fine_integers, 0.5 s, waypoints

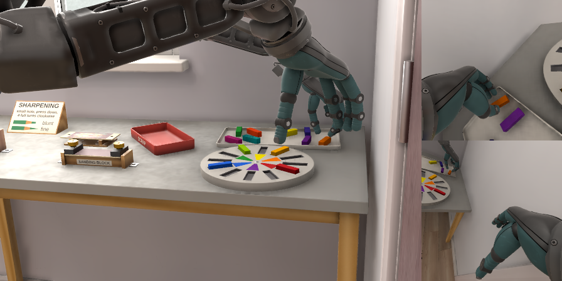R 301 -353 217, 0 0 -100, 96 29 0, 96, tips 15 -12 123, 21 106 124, 4 106 125, -13 107 122. L 591 162 43, 0 1 -100, -66 75 1, 22, tips 15 -28 124, 24 -65 125, 7 -66 126, -10 -40 66. Base. Camera -27 -1016 428, 25 92 -30, 96 -27 -4
30050,-35344,21680,18766,25187,-88,9600,1494,-1203,12307,2111,10564,12424,395,10632,12533,-1255,10668,12163,59097,16194,4298,-11164,29357,107,2226,1522,-2833,12440,2409,-6522,12505,665,-6595,12564,-996,-4037,6564,0,0,0

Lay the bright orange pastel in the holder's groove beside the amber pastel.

30046,-35347,21681,18766,25187,-89,9600,1492,-1200,12307,2112,10562,12425,393,10631,12533,-1256,10666,12164,58961,15986,2560,-11160,29356,113,1245,1522,-3333,12440,2409,-6123,12505,665,-5995,12564,-996,-4036,6512,-3,-9,1
